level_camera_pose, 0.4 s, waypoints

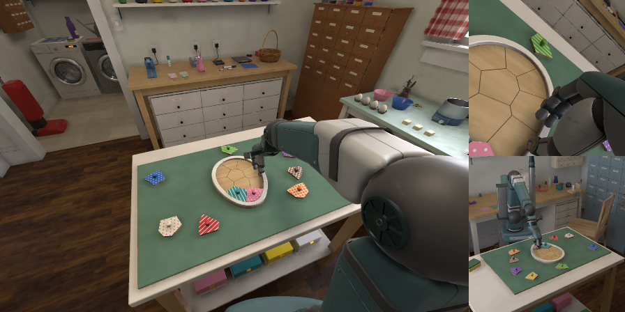R 90 498 498, 4 99 -11, -18 12 98, 24, tips 15 27 124, 24 66 125, 6 66 125. Base. Camera 574, 0 66 75, 100 0 0
R523625375504599489482512598024t500500500i500500500m500500500 B500500500

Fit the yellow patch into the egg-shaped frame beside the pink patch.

R535625411502598478495522597024
